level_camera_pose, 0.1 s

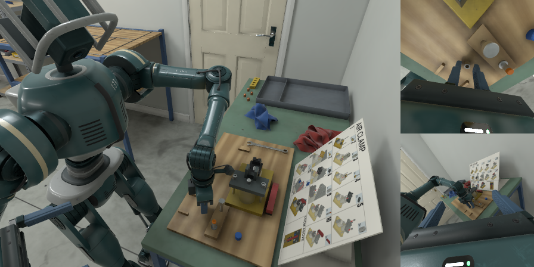R -235 393 231, 84 7 53, 49 30 -82, 110. L -9 655 489, -1 100 1, 10 1 -99, 28. Base. Camera 1542, -2 60 80, 100 3 0
R441598308584507553549530418110 L498664372499600501510501401028 B500500500

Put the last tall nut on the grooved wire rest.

L498666372500600500511500401028
